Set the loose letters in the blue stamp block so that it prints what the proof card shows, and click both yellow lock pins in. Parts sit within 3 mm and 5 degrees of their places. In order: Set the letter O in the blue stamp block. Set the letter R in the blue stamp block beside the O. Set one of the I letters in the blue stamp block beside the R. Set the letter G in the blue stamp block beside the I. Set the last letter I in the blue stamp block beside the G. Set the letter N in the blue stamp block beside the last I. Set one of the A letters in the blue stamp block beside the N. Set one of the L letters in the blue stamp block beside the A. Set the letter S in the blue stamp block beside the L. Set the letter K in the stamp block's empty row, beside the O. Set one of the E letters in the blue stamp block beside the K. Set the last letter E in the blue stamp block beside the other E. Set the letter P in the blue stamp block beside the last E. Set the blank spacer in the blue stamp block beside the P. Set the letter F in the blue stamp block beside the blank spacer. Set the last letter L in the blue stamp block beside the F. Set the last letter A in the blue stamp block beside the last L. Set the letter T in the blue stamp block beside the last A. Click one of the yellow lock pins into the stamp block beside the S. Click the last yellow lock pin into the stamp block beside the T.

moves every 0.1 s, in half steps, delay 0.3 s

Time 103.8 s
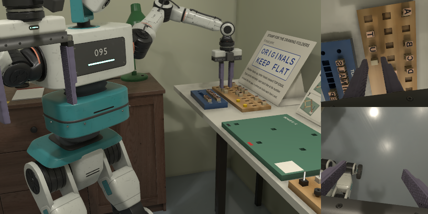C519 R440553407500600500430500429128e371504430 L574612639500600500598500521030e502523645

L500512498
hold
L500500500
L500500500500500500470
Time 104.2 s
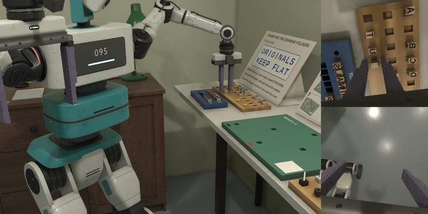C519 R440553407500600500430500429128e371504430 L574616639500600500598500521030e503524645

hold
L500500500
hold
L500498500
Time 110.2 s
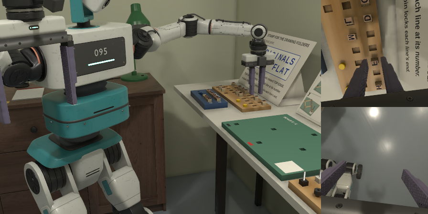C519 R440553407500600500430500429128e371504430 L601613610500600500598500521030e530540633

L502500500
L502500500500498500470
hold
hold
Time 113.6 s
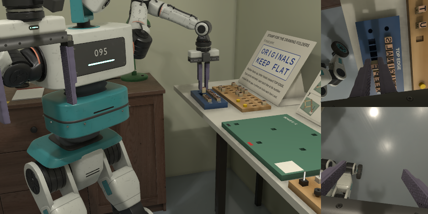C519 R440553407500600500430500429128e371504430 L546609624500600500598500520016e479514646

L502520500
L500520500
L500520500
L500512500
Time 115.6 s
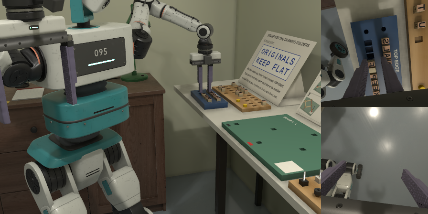C519 R440553407500600500430500429128e371504430 L551610625500600500598499519030e485516646

L596500522500498500500
L587502518
L571508513502498498500
L549512511
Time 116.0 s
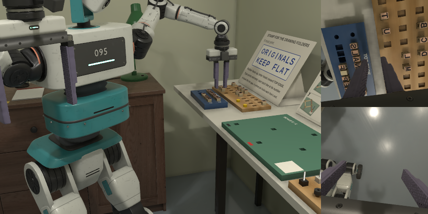C519 R440553407500600500430500429128e371504430 L569609629500600500598500520030e498521646

L527514508
L512512503
hold
L502500502
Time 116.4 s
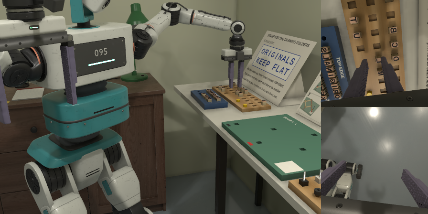C519 R440553407500600500430500429128e371504430 L584610633499600500598501521030e512527643

hold
L500500500
L500510498
L500524500
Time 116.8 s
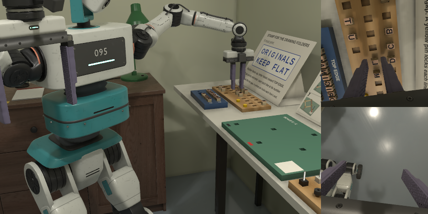C519 R440553407500600500430500429128e371504430 L586612633500600500598500521030e513528642

L500528500
L500518500
hold
hold
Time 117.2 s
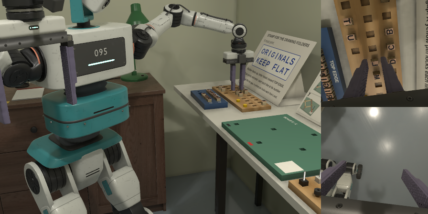C519 R440553407500600500430500429128e371504430 L586614633500600500598500521030e513529642

L500500500500498500470
hold
L500500500500500500500
hold
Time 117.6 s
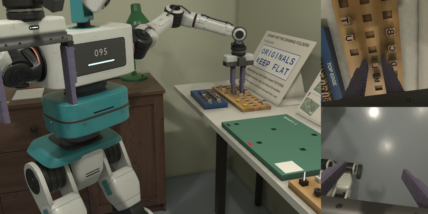C519 R440553407500600500430500429128e371504430 L586617633500600500598500521030e514529642

hold
hold
L500498500
L500488500
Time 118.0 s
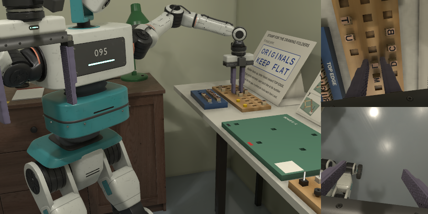C519 R440553407500600500430500429128e371504430 L586617633500600500598500521016e514529642

L498476500
L492464501
L480460497
L451466493
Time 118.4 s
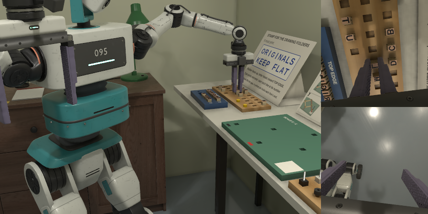C519 R440553407500600500430500429128e371504430 L586614633500600500598500521016e513528642

L421476491500502500500
L403486490
L397496489498502502500
L397502487
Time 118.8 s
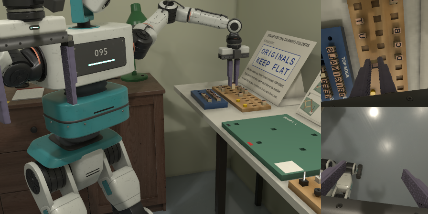C519 R440553407500600500430500429128e371504430 L578607632501600501598499521016e507525644

L399502489
L415502490498502502500
L437502492
L468510496
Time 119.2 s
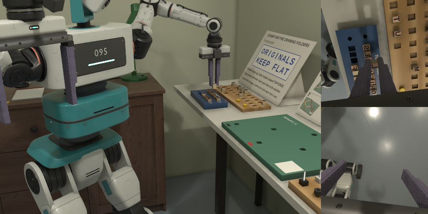C519 R440553407500600500430500429128e371504430 L556606629501600501598499520016e488517646

L490516499
L500512500
hold
hold
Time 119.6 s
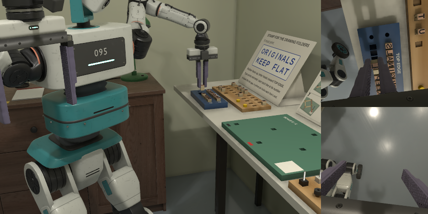C519 R440553407500600500430500429128e371504430 L544608628500600500598500519016e476515646

L500500500
L500502500
L500512500
L500522498
L502524498
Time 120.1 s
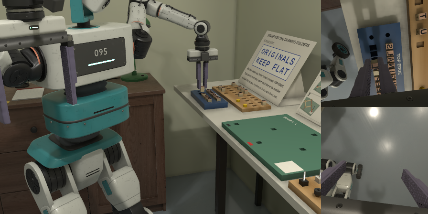C519 R440553407500600500430500429128e371504430 L545609628500600500598500519016e476515646

L502520500
L500518500
L500518500
L500512500
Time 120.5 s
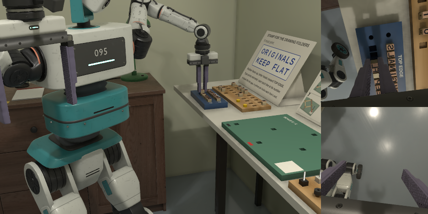C519 R440553407500600500430500429128e371504430 L545613628500600500598500519016e478516647

hold
hold
L500502500500500500514
hold
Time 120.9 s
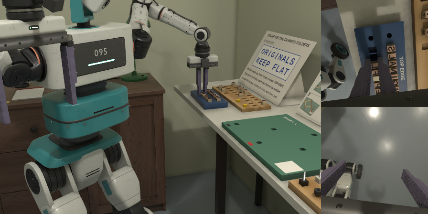C519 R440554407500600500430500429128e371504430 L545616628500600500598500519016e479517647

hold
hold
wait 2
L502488504
L509470507
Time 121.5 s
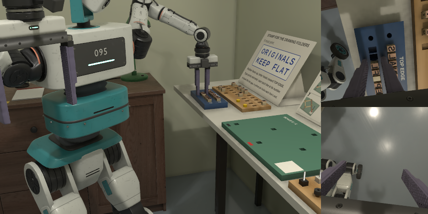C519 R440554407500600500430500429128e371504430 L545616628500600500598500519030e479517647

L524464522
L545472541
L562486554
L568494560
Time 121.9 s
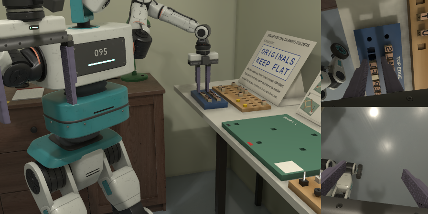C519 R440553407500600500430500429128e371504430 L546612629500600500598500519030e479516647

L568498564
L568500564502498498500
L570502563
L570502563502498500500
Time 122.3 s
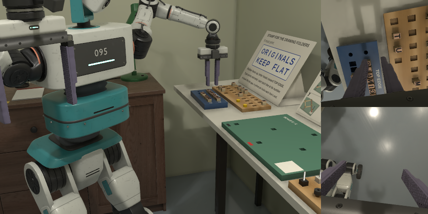C519 R440553407500600500430500429128e371504430 L559609641500600499598500519030e486519647

L570500563
L571500565
L564504558502498498500
L551510545
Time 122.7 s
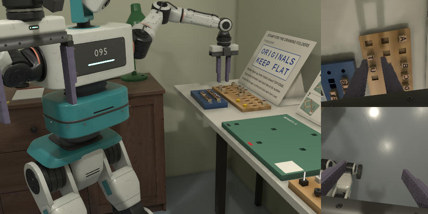C519 R440553407500600500430500429128e371504430 L575609655499600499598501520030e500525647

L536514532
L521514521
L511510511
hold
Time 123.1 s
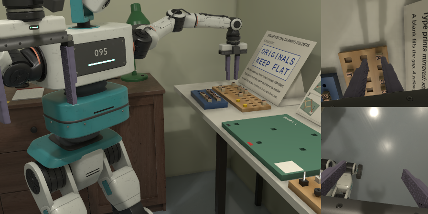C519 R440553407500600500430500429128e371504430 L587610667500600499598501521030e515534642

hold
hold
L498516500
L498530500
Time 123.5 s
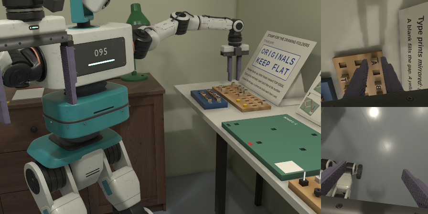C519 R440553407500600500430500429128e371504430 L589612669500600500598500521030e520537640

L500524500
L500512500
hold
hold
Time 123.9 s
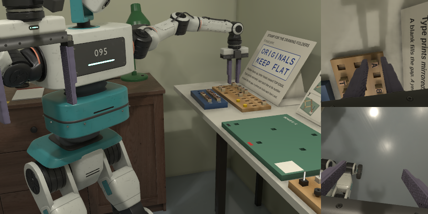C519 R440553407500600500430500429128e371504430 L589616669500600500598500521030e519537641

hold
L500500500500500500470
hold
hold
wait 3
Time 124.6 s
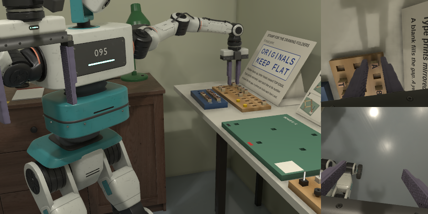C519 R440553407500600500430500429128e371504430 L589617669500600500598500521030e520538640

L500494500
L500482500
L496470498
L491462493
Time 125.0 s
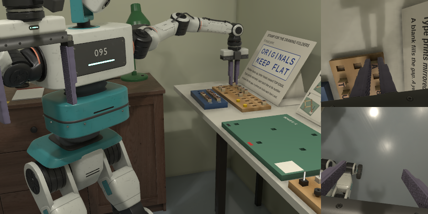C519 R440553407500600500430500429128e371504430 L589616669500600500598500521016e519538641

L477462480
L453470463
L437480450
L428492445
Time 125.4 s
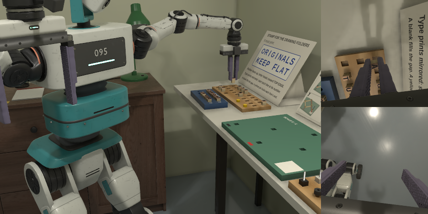C519 R440553407500600500430500429128e371504430 L587610667500600500598500521016e517535641

L426500441498502502500
L426502441
L426500441
L426500441
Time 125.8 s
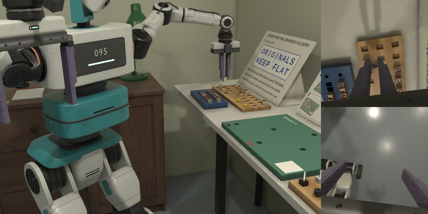C519 R440553407500600500430500429128e371504430 L574606656501600501598499521016e501527647

L428502441498502500500
L428502441
L434500448
L447502459e463482492
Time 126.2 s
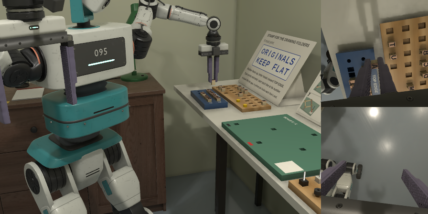C519 R440553407500600500430500429128e371504430 L557606643501600501598499520016e486520648

L466508472
L485516487498502502500
L498514496
L502508500
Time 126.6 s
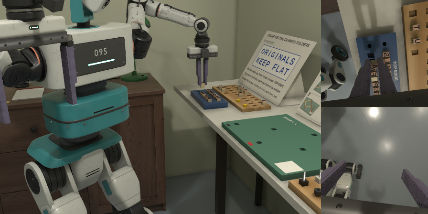C519 R440553407500600500430500429128e371504430 L545606633501600501598499519016e475516647

hold
hold
L500510502500498500500
L500520500
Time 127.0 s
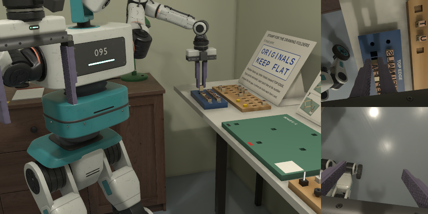C519 R440553407500600500430500429128e371504430 L544609632500600500598500519016e474516647

L500522500
L500520500
L500520500
L500518500
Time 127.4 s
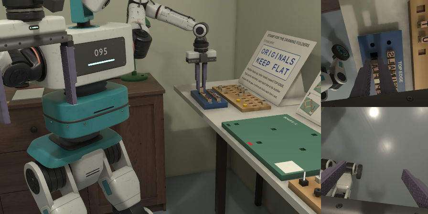C519 R440553407500600500430500429128e371504430 L544612632500600500598500519016e475517647

L500512500
hold
hold
L500500500500500500514
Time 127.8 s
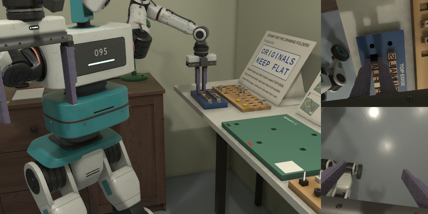C519 R440553407500600500430500429128e371504430 L544616632500600500598500519016e477518647

hold
hold
hold
hold
hold
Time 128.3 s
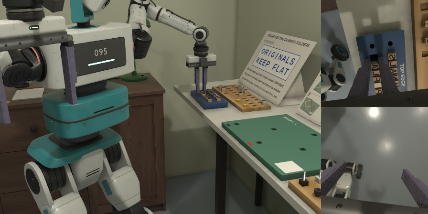C519 R440553407500600500430500429128e371504430 L544616632500600500598500519029e477518648

L504490504
L509470507
L521464521
L541472537
L555486548500498500500
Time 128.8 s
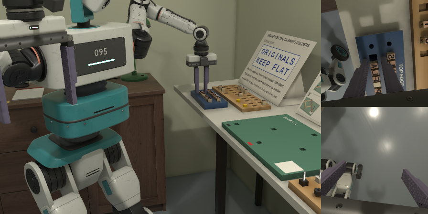C519 R440553407500600500430500429128e371504430 L545613633500600500598500519030e476517647

L560496552
L562500554
L562500556500498500500
L555504550
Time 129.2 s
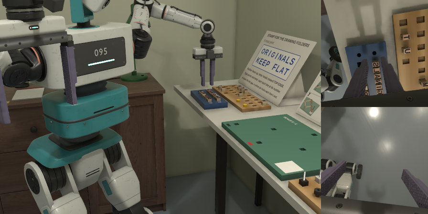C519 R440553407500600500430500429128e371504430 L554609641500600500598500520030e481519648

L545508539
L530512528
L519514517
L511512509
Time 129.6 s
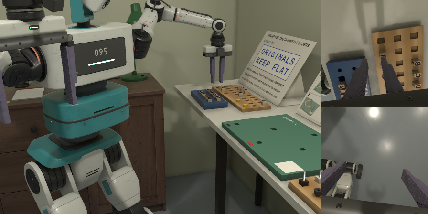C519 R440553407500600500430500429128e371504430 L566609653500600499598501521030e492524648

hold
hold
hold
hold
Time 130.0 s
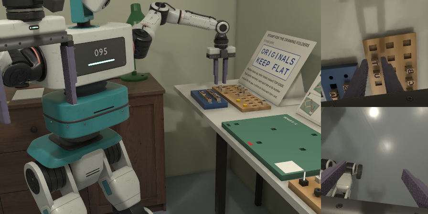C519 R440553407500600500430500429128e371504430 L570612656500600500598500521030e497526648

L500516500
L500530500502498500500
L500526498
L500512498500500500500
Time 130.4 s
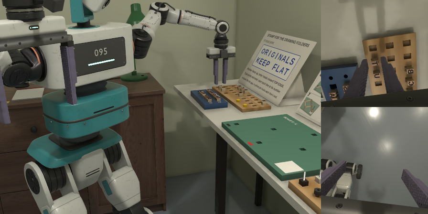C519 R440553407500600500430500429128e371504430 L570613656500600500598500521030e498527648

hold
hold
L500500500500500500470
hold
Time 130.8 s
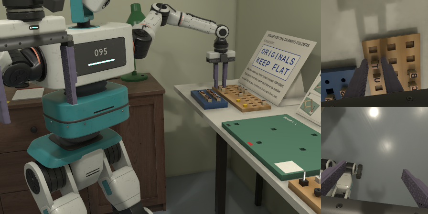C519 R440553407500600500430500429128e371504430 L570617656500600501598500522030e498527648

L500500500
hold
hold
hold
L500498500
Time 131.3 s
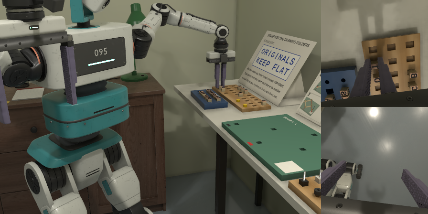C519 R440553407500600500430500429128e371504430 L570617656500600501598500522016e498527648

L500488500
L500474500
L494464494
L483462489
L464466476
L447476463
